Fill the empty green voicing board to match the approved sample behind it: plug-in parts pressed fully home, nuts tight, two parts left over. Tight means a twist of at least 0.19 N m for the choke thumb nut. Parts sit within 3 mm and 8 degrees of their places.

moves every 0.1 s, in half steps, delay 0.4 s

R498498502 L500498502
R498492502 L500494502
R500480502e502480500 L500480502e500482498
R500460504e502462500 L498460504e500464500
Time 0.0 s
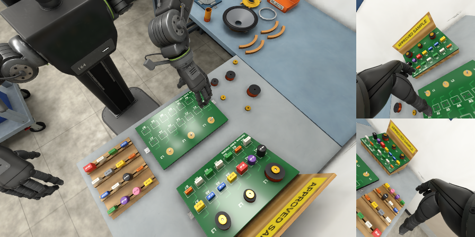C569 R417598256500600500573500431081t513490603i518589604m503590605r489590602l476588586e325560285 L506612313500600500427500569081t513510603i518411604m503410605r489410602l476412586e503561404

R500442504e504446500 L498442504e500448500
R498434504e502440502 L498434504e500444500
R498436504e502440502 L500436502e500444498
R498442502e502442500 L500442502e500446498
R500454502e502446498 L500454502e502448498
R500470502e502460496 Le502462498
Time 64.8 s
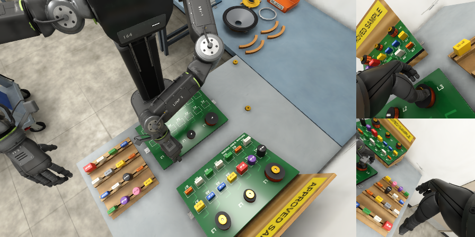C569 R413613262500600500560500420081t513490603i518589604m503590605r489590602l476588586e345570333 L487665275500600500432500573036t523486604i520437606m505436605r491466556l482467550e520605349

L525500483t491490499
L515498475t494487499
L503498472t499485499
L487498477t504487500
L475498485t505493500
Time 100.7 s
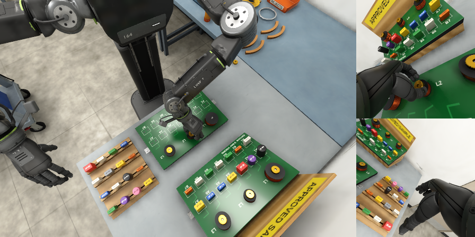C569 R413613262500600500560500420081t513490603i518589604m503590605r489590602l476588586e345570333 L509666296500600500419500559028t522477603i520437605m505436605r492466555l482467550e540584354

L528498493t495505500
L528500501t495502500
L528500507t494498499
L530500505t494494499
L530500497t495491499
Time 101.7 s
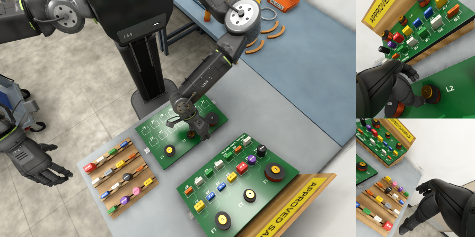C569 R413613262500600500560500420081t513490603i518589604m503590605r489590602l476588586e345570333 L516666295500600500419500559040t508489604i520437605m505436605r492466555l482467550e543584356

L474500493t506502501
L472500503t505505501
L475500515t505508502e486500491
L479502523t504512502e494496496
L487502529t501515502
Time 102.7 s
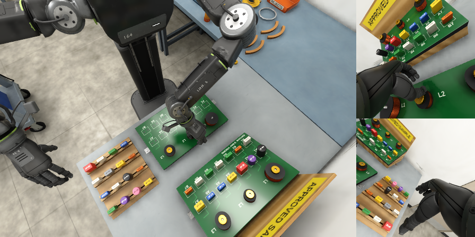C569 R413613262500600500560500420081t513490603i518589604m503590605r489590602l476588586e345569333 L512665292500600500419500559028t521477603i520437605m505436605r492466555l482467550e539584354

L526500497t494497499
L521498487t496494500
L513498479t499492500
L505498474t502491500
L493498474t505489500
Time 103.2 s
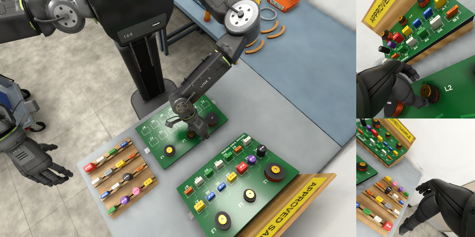C569 R413613262500600500560500420081t513490603i518589604m503590605r489590602l476588586e345570333 L515666295500600500419500558047t511496604i520437605m505436605r492466555l482467550e543584356

L481498479t509489501
L472500489t512491501e473500483
Re500502498 L468500499t515495501e479500485
L468500511t516501502
L475500521t513508502
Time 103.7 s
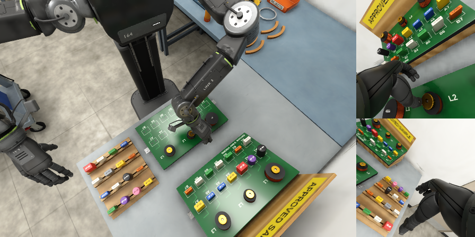C569 R413613263500600500560500420081t513490603i518589604m503590605r489590602l476588586e345570333 L517666292500600501419500559038t501487603i520437605m505436605r492466555l482467550e542585356

L487502529t508512502
L497502530t502515502
L507502528t498515502
L515500523t493513502
L523500517t491510501
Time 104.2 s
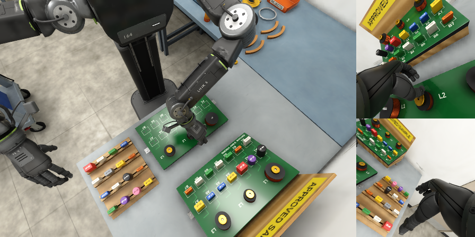C569 R413613262500600500560500420081t513490603i518589604m503590605r489590602l476588586e345569333 L512666291500600500419500558024t520473603i520437605m505436605r492466555l482467550e539585354

L526500511t488504500
L528500501t489498500
L526500489t491493500
L519500479t493488500
L509500472t496485500
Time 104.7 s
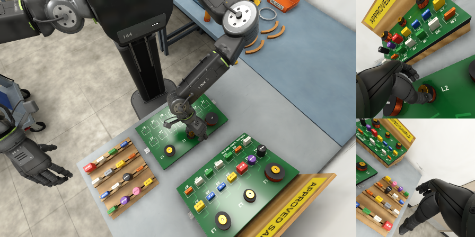C569 R413613262500600500560500420081t513490603i518589604m503590605r489590602l476588586e345569333 L513666295500600500419500558046t522495605i520437605m505436605r492466555l482467550e542584355

L495500472t501482500
L481500477t506484500e471502483
L472500489t511488500
L468498499t513495500
L471500513t512502501
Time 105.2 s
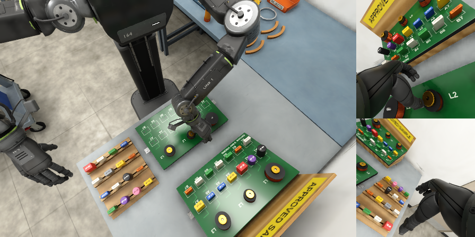C569 R413613263500600500560500420081t513490603i518589604m503590605r489590602l476588586e345570333 L517666293500600501419500558044t502493604i520437605m505436605r492466555l482467550e543585356

L479500523t509507502
L489500528t505511502
L495500530t502516503
L485500533t499521504
L475500533t494526504
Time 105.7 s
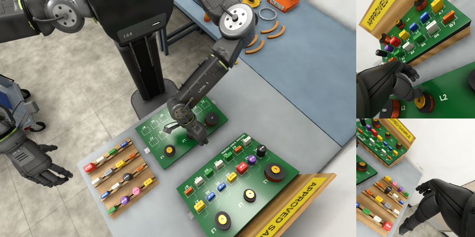C569 R413613262500600500560500420081t513490603i518589604m503590605r489590602l476588586e345569333 L513666291500600500419500558022t514471602i520437605m505436605r492466555l482467550e539585354

L471500529t492531504
Lt490537504
L487500523t487541504
Lt488517500
Lt495493500
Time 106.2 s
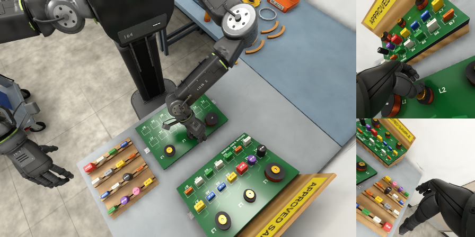C569 R413614261500600500560500420081t513490603i518589604m503590605r489590602l476588586e345568333 L511666294500600500418501558015t525465599i520437605m505436605r492466555l482467550e540584354

Lt499484501
Lt502485500
hold
L498496504
Lt500499500
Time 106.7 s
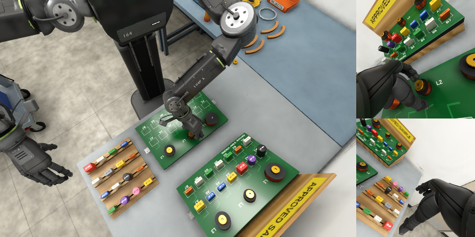C569 R413613262500600500560500420081t513490603i518589604m503590605r489590602l476588586e345569333 L509666297500600500419500558047t511497604i520437605m505436605r492466555l482467550e540584354

hold
hold
L498500502t500496500i500505500m500505500
Lt500490500i500511500m500511500
Lt500488500i500511500m500512500
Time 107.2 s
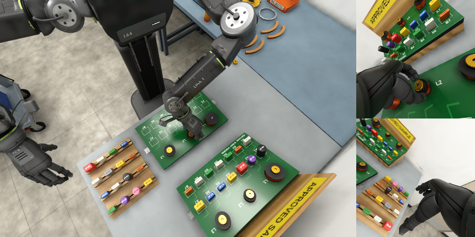C569 R413613262500600500560500420081t513490603i518589604m503590605r489590602l476588586e345569333 L509666297500600500419500558036t513485604i520437605m505436605r492466555l482467550e540584354

Lt500497500i500501500m500502500
Lt501489497i499504498m499505497r500500499l501500499
L500500502500502502500t502478491i498510496m499510494r500500497l501500498
L500498502t503471487i498515495m499514493
L500498502498506500500t503473488m500513494l501500498
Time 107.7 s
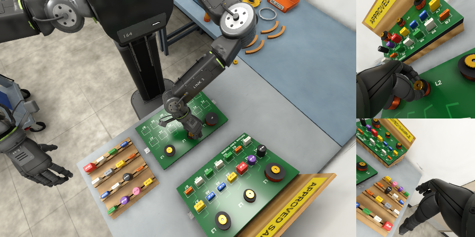C569 R413613262500600500560500420081t513490603i518589604m503590605r489590602l476588586e345569333 L509666296500600500419500558021t513478605i520445606m506444606r492466555l482467550e540584354

L500498502498516500500t503472488i498516495m500515494r500500498l500500498
L500498502498530500500r500500498
Re500504500 L500498502500540500500r500500498l500500498e518484511
L500498502500546500500m500514494r500500498
L498498502500548500500e527494517
L498498502500548500500t499472487r500500498l500499498e537506524
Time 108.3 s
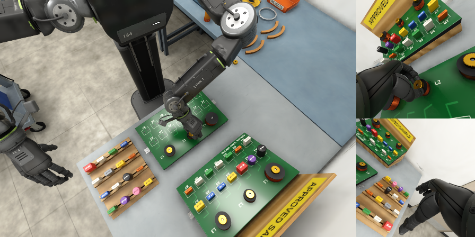C569 R413613262500600500560500420081t513490603i518589604m503590605r489590602l476588586e345569333 L509666297500600500421500561017t513475604i520445605m505445604r492466552l483467547e540584354

L498498502500548500500
L500498502500548500500
L500498502500548500500t496473488r500499499l500499499
L500498502498548500500
L500498502498548502500t493473488l500499499
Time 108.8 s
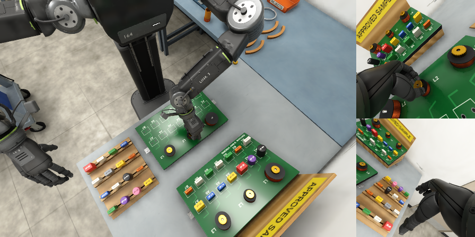C569 R413613262500600500560500420081t513490603i518589604m503590605r489590602l476588586e345569333 L509666296500600500439500579017t517475604i520446605m504446604r492466550l482467545e545583357

L500498502500546502500
L500498504500534500500t492473488r500499499
L502498504500520500500
Lt492474488i499510496
hold
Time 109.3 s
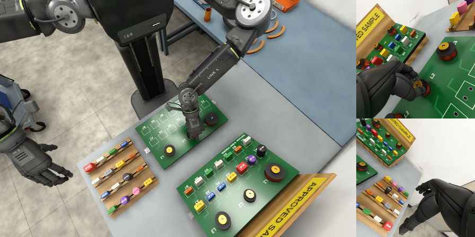C569 R413613262500600500560500420081t513490603i518589604m503590605r489590602l476588586e345569333 L509666296500600500470500595016t519474604i519446605m504446604r492465548l482465543e551582362

Lt491475488m500515494r499499500
L506498504500500500500
L506498504500502500500
L508498504500514500500t490475488i498508497m501516493e502490502
Re500508496 L508498504500528500500e502484506
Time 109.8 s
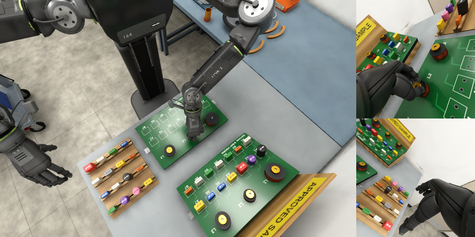C569 R412613262500600500560500420081t513490603i518589604m503590605r489590602l476588586e345569333 L508666296500600500485500599013t517473603i520450604m504445605r492464547l482465543e553582363

L508498504500540500500
L508498504500546500500e513490511
L512498503500548500500t489476488e513494511
L514498501500548500500i500504498e513498511
L514498501500548500500t501474488i499508497m498517493e508492510
